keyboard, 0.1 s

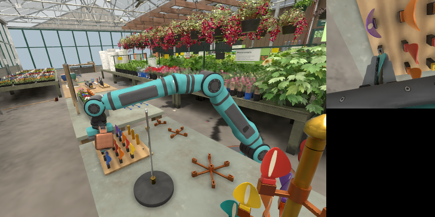R -321 428 620, -4 100 -2, 84 5 54, 9. Base. Camera 509, -2 35 94, 100 5 0

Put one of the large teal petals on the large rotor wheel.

> d17 r17 w4 e1 x9
